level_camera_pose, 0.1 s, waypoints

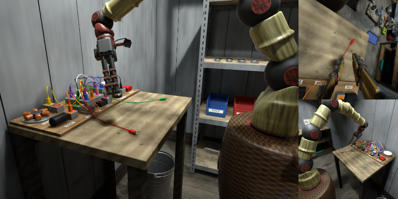R -126 187 680, 19 84 -50, -4 -50 -86, 25. Base. Camera 310, 0 31 95, 100 0 0
R469547420519584450496450414025 B500500500

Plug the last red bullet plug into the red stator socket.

R477554409531580448468457415025
